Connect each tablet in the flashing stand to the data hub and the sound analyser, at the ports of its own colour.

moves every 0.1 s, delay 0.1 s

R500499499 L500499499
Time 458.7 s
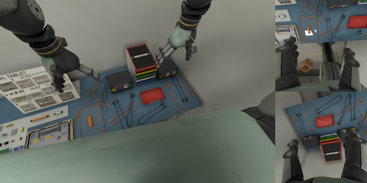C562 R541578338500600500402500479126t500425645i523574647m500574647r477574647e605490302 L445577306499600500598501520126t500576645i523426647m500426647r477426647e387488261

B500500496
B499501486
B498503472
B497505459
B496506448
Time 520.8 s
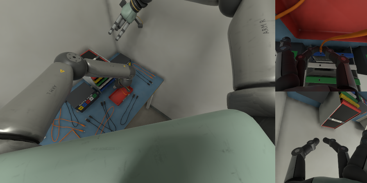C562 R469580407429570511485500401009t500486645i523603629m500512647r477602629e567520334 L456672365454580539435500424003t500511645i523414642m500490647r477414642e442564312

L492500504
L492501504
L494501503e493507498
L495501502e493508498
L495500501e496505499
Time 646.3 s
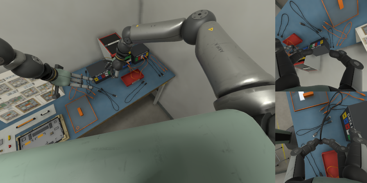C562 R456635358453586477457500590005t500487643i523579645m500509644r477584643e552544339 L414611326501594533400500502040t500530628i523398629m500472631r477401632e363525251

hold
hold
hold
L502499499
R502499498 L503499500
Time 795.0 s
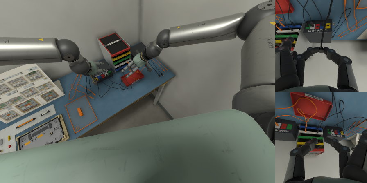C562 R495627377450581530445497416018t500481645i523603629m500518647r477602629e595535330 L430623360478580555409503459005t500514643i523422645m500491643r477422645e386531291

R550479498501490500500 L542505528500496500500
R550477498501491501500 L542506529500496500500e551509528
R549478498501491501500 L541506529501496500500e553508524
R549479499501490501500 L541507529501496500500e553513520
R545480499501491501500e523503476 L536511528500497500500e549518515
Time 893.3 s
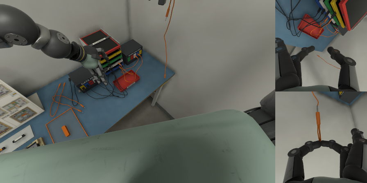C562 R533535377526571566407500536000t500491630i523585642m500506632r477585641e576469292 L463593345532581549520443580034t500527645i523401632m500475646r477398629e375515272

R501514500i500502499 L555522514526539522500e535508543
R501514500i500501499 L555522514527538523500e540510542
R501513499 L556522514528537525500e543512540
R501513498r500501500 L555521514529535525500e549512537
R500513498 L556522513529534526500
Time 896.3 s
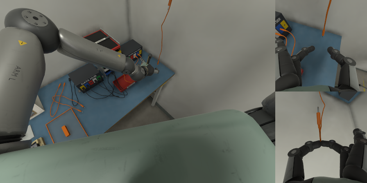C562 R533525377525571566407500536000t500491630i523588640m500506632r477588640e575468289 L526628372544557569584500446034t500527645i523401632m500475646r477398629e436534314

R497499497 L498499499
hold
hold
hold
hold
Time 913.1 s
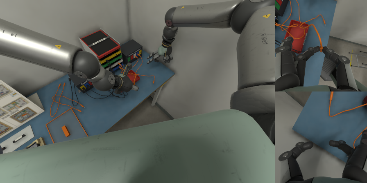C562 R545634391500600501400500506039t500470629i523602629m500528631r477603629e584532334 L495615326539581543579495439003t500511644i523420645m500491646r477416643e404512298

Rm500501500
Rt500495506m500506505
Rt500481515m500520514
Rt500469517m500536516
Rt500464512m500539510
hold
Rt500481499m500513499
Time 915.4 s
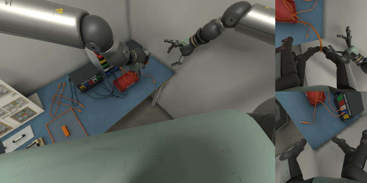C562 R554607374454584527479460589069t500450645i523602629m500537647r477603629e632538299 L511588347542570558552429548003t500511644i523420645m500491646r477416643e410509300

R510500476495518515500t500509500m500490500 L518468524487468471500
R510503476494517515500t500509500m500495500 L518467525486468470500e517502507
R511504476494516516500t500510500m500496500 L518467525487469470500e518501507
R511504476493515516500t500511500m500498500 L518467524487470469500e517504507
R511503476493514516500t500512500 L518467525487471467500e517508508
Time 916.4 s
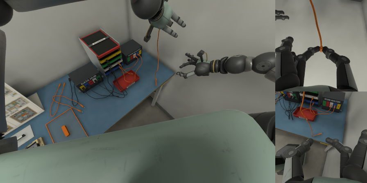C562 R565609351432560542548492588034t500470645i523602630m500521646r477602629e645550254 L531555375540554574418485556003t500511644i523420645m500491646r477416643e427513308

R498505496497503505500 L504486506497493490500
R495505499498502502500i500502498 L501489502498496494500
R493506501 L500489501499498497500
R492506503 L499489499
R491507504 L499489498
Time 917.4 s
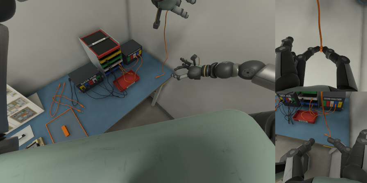C562 R559617353430558543552499586034t500473645i523601631m500525647r477602629e645550259 L533542378540552575412500547003t500511644i523420645m500491646r477416643e431511307

R490508505 L499489498
R490508505 L499489498
R490507504 L499489498
R490507504 L499489498
R490508505 L499489498
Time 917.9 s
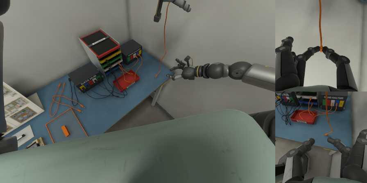C562 R553622356430558542552500586034t500473645i523601631m500525647r477602629e644549268 L533536378540552575412500547003t500511644i523420645m500491646r477416643e432508306

R490508505 L499488498
R490507504 L499488498
R490508504 L499488498
R490508505 L499489498
R491507504 L499488499
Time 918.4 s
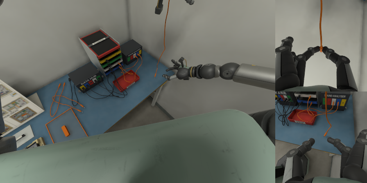C562 R548627360430558542552500586034t500473645i523601631m500525647r477602629e642549276 L533531378540552575412500547003t500511644i523420645m500491646r477416643e433506305

R492505503 L499486499
R495502501 L499481498
L499476497e506486493
L498473498
L499473497
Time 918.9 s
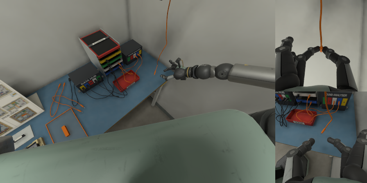C562 R546629361430558543552500586034t500473645i523601631m500525647r477602629e640549281 L533521378540552575412500547003t500511644i523420645m500491646r477416643e435501302

L499478498
L499484499
L498490499
hold
hold
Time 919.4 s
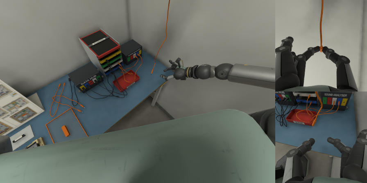C562 R546629361430558543552500585034t500473645i523601631m500525647r477602629e640549281 L533513378540553575412500547003t500511644i523420645m500491646r477416643e437496300

hold
hold
hold
R499499500
hold
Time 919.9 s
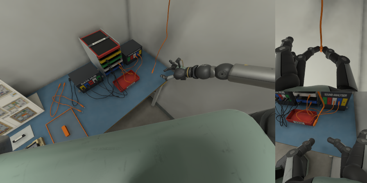C562 R546629361430558543552500585034t500473645i523601631m500525647r477602629e640549281 L533513378540552575412500547003t500511644i523420645m500491646r477416643e437496300

hold
R500498499
L499499498
hold
hold
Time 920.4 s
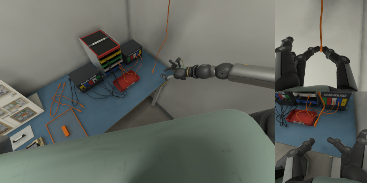C562 R546629361430558543552500585034t500473645i523601631m500525647r477602629e640549281 L533513378540552575412500547003t500511644i523420645m500491646r477416643e437496300

hold
hold
hold
hold
hold
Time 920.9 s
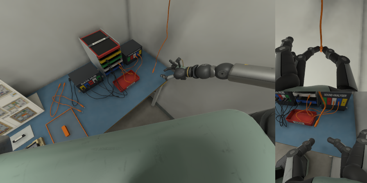C562 R546629361430558543552500585034t500473645i523601631m500525647r477602629e640549281 L533513378540552575412500547003t500511644i523420645m500491646r477416643e437496300

hold
hold
R497500501500495500500
R494500504500490500500
R487500508500487500500
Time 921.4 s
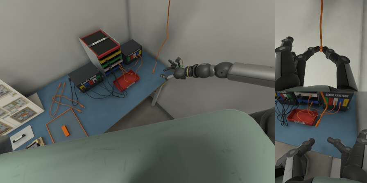C562 R545629362428558539547500588034t500473645i523601631m500525647r477602629e640549283 L533512378540552575412500547003t500511644i523420645m500491646r477416643e437496300

R481500510500486500500
R477500510500490500500
R476499508500495500500
R479498506500498500500
R485498503
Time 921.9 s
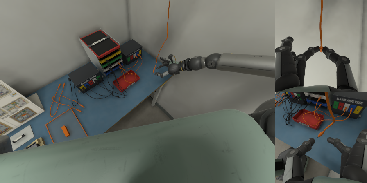C562 R534630367422558525531500595034t500473645i523601631m500525647r477602629e634548296 L533513378540552575412500547003t500511644i523420645m500491646r477416643e438496299

R492499501
hold
hold
hold
hold
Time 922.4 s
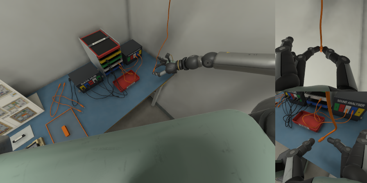C562 R532630368422557525531500595034t500473645i523601631m500525647r477602629e631549299 L533513378540552575412500547003t500511644i523420645m500491646r477416643e438496300

R499498499496500503500t500501500i500502498m500498500 Lt500487494i500502500m500523488
R499498501491500506500t500502500m500499500
R499498502488500507500t500504499i500501499m500494498r500499501
R499498502487500507500t500501500i500502498m500499500r500500499
R499499501489500506500
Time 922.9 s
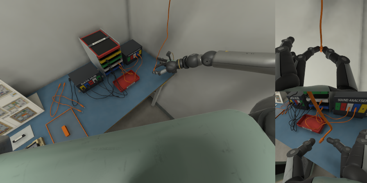C562 R531629369418554518530516594029t500475645i523600632m500522646r477602630e630549301 L533513378540552575412500547003t500511644i523422645m500491646r477416643e438496300

R499499501491500505500t500505499i500502498m500493499r500499501
Rt500501500i500503497m500500501r500501499
R498498499499500500500t500502500i500503497m500498500
R499499498i500504496m500502501
Rt500502500i500503497m500497500
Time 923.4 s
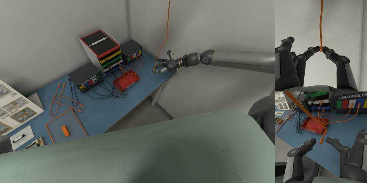C562 R531629369415551512529528591025t500477644i523599632m500520646r477602630e628550303 L533513378540552575412500547003t500511644i523422645m500491646r477416643e437496300

Rt500504500m500495500
hold
Rt500504500m500495500
Rt500504500i500504496m500495500
Rm500495500
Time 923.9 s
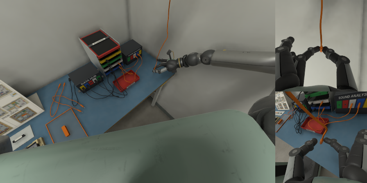C562 R531629369415551512529528591016t500481644i523598633m500515646r477602629e629550303 L533513378540552575412500547003t500511644i523422645m500491646r477416643e438496300

Rt500504501m500495500
Rm500495500
Rt500504500m500495500
Rt500505500m500495500
Rt500504498i500504496m500495497r500500501
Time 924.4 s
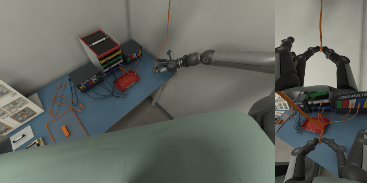C562 R531629369415551512529528591006t500485645i523598633m500509647r477602629e629550303 L533513378540552575412500547003t500511644i523422645m500491646r477416643e438496300

Rt500509496i500501499m500486493r500498502
Rt500513494i500498501m500479488r500494505
Rt500514493i500496503m500479488r500494505
Rt500514494i500495504m500478489r500494505
Ri500497502m500479489r500494505
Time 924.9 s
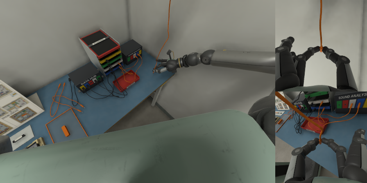C562 R531629369415551512529528591003t500487644i523592638m500507646r477597633e629550303 L533513378540552575412500547003t500511644i523422645m500491646r477416643e438496300

Ri500498501r500493505
Rr500493505
Ri500497502r500493504
R500495499501500499500i500495503r500493504 L496502497
R503487499502499496500r500493504 L491508495
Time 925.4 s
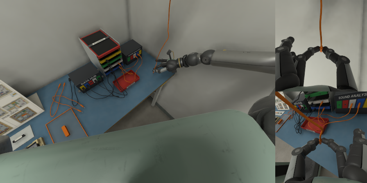C562 R531629369415551512529528592003t500487644i523588640m500507646r477588640e629550303 L533513378540552575412500547003t500511644i523422645m500491646r477416643e437496300

R506477500504497493500i500497501r500493504 L484514493
R508468500506494489500i500498501r500494503 L477521490
R511460500509491486500i500497501 L471527487
R514453502512488483500i500496502 L466533486499499500500
R516453502516483481500r500498501 L465535486498498501500
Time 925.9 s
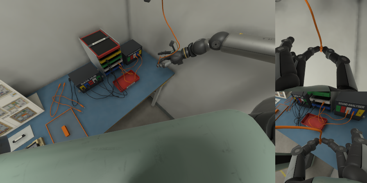C562 R537614370424565511523511597003t500487644i523583643m500507646r477579645e631543300 L522524374540552575412500547003t500511644i523422645m500491646r477416643e425502301

R516457502521478479500i500496501 L467534486496496501500e474513498
R515465503525475480500 L473529488493495501500e484503496
R514476503528473482500 L479522490492494502500e493493494
R512484503528471482500 L483518492492493502500e500487493
R511488503527470482500 L485516493491492502500e504484492
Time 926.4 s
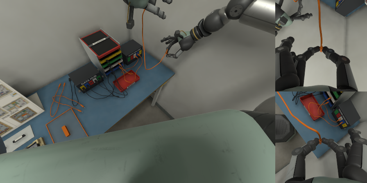C562 R546596372445582517477465591003t500487644i523578645m500507646r477578645e631532299 L507541368532561573408503538003t500511644i523422645m500491646r477417643e413506299

R510490503525469481500 L485514494491492503500e507483492
R509491503524469480500 L485514494492492503500e509483493
R508491503522469480500 L486514494492491502500e509485494
R508491503520468479500 L486514494492491502500e511486494
R506493504518466478500 L484516494492491503500e510485492
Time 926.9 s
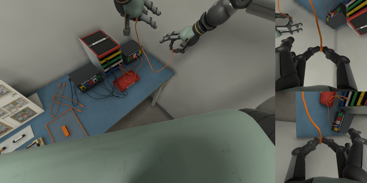C562 R552592375462588529421453538003t500487644i523578644m500507646r477578645e630527299 L499550365518573566403504522003t500511644i523422645m500491646r477417643e416497295

R502495505517465477500 L480517494493490503500e509484491
R493500507517465479500 L473521494493489503500e505485490
R482507509515466483500 L465526494493488502500e497495494
R471514511512469489500e484494518 L459529494495488501500e488504498
R462521513509474496500e481498522 L454530495496489501500e485502495
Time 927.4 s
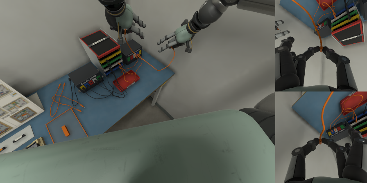C562 R548593380472589536407484468003t500487644i523578644m500507646r477578645e624520304 L484562362502581558400501501003t500511644i523422645m500491646r477417643e417490290

R457523513505482502500 L455527497498491501500e483502494
R454526512502487506500 L457525497500492501500e479508497
R454525511500490508500 L460523496500493500500e477513498
R453526511500491509500 L459523497500493500500e476514497
R453527512500491509500 L460523497501494501500
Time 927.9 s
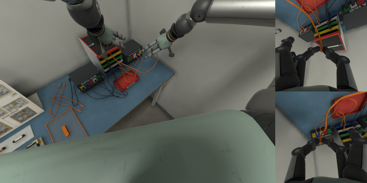C562 R524606387456584531422481441003t500487644i523578644m500507646r477578645e613522316 L460577360492583556401500485003t500511644i523422645m500491646r477417643e407493287

R454528512500492509500 L461524497501494501500
R458529511500493508500 L465525497501494500500
R464530511500494507500 L471526497501495500500
R472529510500496506500 L479523498501496500500
R479527508500497504500 L486522498
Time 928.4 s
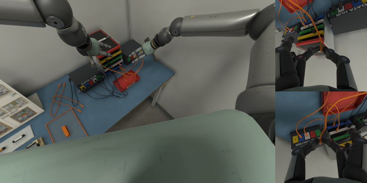C562 R502623393442578523434471431003t500487644i523578644m500507646r477578645e598534329 L442591359486582556403500475003t500511644i523422645m500491646r477417643e395501285

R484526507500498503500e478519511 L491522498500499500500
R486527508501499502500e479520510 L493522498500499501500
R488529508501499502500e479522508 L495523498
R491528507 L498523499
R494525505 L499521499
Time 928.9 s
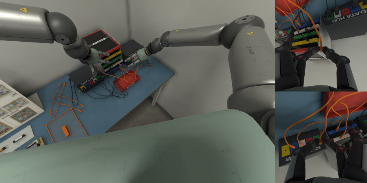C562 R493639398437575521438468429003t500487644i523578644m500507646r477578645e587546334 L438604359484582556404500473003t500511644i523422645m500491646r477417643e392509288

R496518504 L500514499
R498509502 L500507498
hold
hold
R500499499
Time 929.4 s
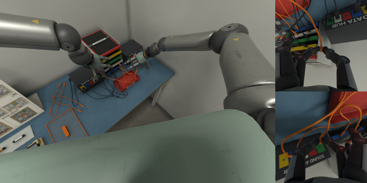C562 R492646399437575521438468429003t500487644i523578644m500507646r477578645e582552335 L438610359484582556404500473003t500511644i523422645m500491646r477417643e392513290

hold
hold
hold
L501500499
hold
hold
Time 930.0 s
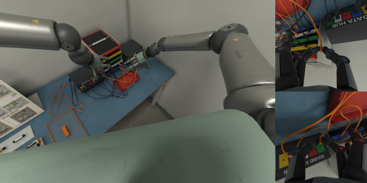C562 R491646400437575521438468429003t500487644i523578644m500507646r477578645e582552335 L438610359484582556404500473003t500511644i523422645m500491646r477417643e392513290

hold
R499498501 L500499499
R498497503
R497496504500501501500
R497496504 L500499499
R497497503
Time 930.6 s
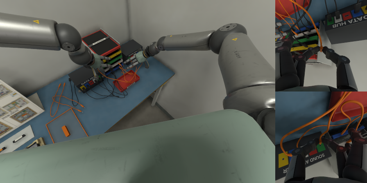C562 R491645401437574522437468429003t500487644i523578644m500507646r477578645e581552335 L438610359484582556404500473003t500511644i523422645m500491646r477417643e392513290

R496499502
R496500502
R496500503
R497500502
R497501501
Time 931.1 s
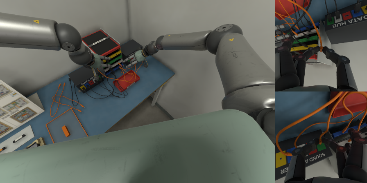C562 R489645403437574522437467429003t500487644i523578644m500507646r477578645e578553336 L438610359484582556404500473003t500511644i523422645m500491646r477417643e392513290

R497500502
R497498503
R497498502
L500499499500499499500
hold
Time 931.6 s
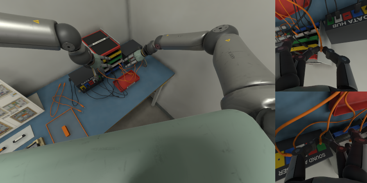C562 R487646405437574522437467429003t500487644i523578644m500508646r477578645e576554337 L438610359484582556404500473003t500511644i523422645m500491646r477417643e392513291

hold
hold
R498498501
R497497502
R497497502
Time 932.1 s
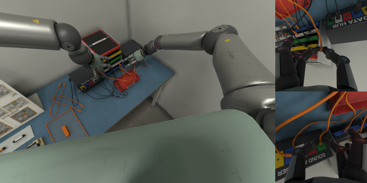C562 R487646405437574522437467429003t500487644i523578644m500508646r477578645e576554337 L438610359484582555404500472003t500511644i523422645m500491646r477417643e392514290

R496496503
L499500500
hold
hold
hold
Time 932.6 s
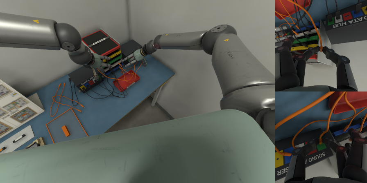C562 R487645405437575521437467429003t500487644i523578644m500508646r477578645e575554337 L438610360484582555404500472003t500511644i523422645m500491646r477417643e392514291

R498499501t500515493i500500501m500477487
R499500500t500512495m500482491
Rt500504499i500499500m500494498
Rt500499500i500499500m500501500
R499498500
R499498500t500499500
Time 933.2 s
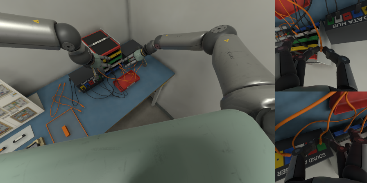C562 R487646405437574522437467429006t500486645i523577645m500509647r477578645e575554337 L438610360484582555404500472003t500511644i523422645m500491646r477417643e392514290

Rt500499500m500500499
Rt500497500i500504498m500502500r500503499
hold
Rm500502500
R502496498i500510495m500503500r500509495
R504494497t500501500i500522486m500499500r500522485
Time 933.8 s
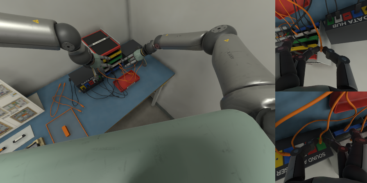C562 R487646405437574522437467429011t500483645i523580643m500512646r477581644e575554337 L438610359484582555404500472003t500511644i523422645m500491646r477417643e392514290

R507493494500501500500t500504500m500496500
R510493492500501499500
R513494491499501499500t500504500m500495500
R513497491499501499500t500504500m500495500
R509502491499501498500t500504500i500501499
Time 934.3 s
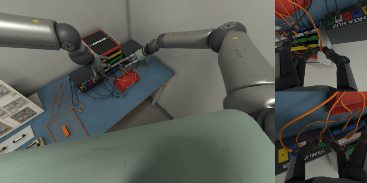C562 R491643403438575523436468430005t500486645i523602630m500509646r477602630e581551336 L438610359484582555404500472003t500511644i523422645m500491646r477417643e392514290

R504506493499501498500t500504500m500497500e498499500
R499508495t500504500e493501502
R496507498t500504500m500497500e492506502
R496505501t500505500m500495500e491506502
R495502503t500505500
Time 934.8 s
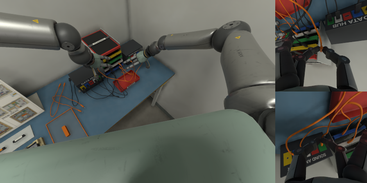C562 R493646400440576522434468432000t500490645i523603629m500505647r477602629e582550335 L438610359484582555404500472003t500511644i523422645m500491646r477417643e392514290

R494499504t500506500
R492498505t500507499 L500499499
R491497506t500505498m500494498
R490496506t500511494i500496503m500485493r500498501
R489495508t500517491i500494505m500477487r500495504
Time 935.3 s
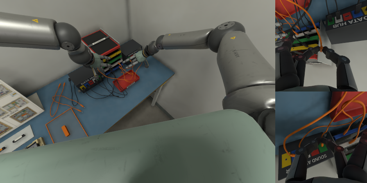C562 R491646402440577522434468432000t500491647i523603629m500505648r477602629e578551337 L438609360484582556404500472003t500511644i523422645m500491646r477417643e392513291

R488493509t500520489i500494505m500472483r500494505
R488492509i500494505r500494505
R489493510i500494505r500494505
R491497507i500493505r500493505
R492497505i500493504r500493505
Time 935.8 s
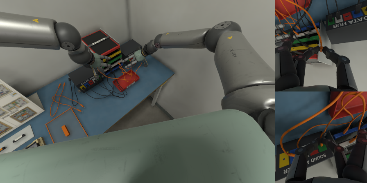C562 R489645403440578521434468432000t500492646i523595636m500503646r477595635e575551338 L438609360484582556404500472003t500511644i523422645m500491646r477417643e391514291

R496499502i500494504r500493504
R501500499i500493504r500493504
R501500499i500493504
Ri500495503r500494503
Ri500496502r500495503
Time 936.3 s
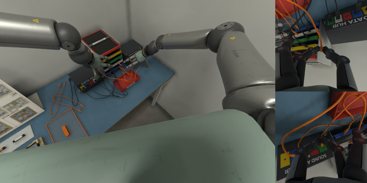C562 R491646402440577522434468432000t500492646i523584642m500503647r477585642e579551336 L438609360484582555404500472003t500511644i523422645m500491646r477417643e392513290

R498499500i500497501r500495502
Ri500498501
Ri500498501r500498501
Ri500497501r500498501
Ri500498501
hold
hold
Ri500499500
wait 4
